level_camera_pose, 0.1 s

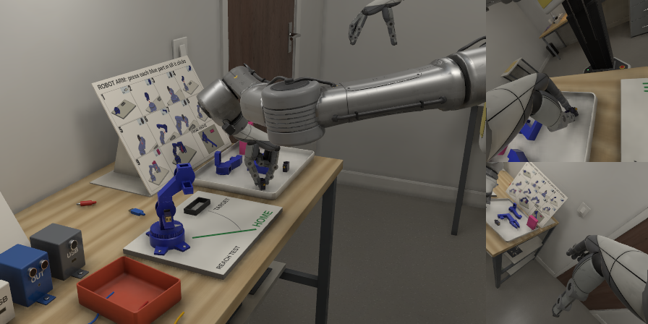R 399 244 1642, 0 100 0, -98 0 21, 104, tips 9 -10 133, 25 112 135, 6 113 135, -11 113 131. L 47 515 1203, 0 100 0, -96 0 -28, 0, tips 17 -39 133, 18 -60 135, 7 -47 69, -11 -45 61. Camera 545, 0 36 93, 100 0 0
R600561661500600500402500521104t500500500i500500500m500500500r500500500 L512629551500600500404500472000t500500500i500500500m500500500r500500500

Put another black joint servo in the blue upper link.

L512623551t505462480i508537477m500500499r500499499
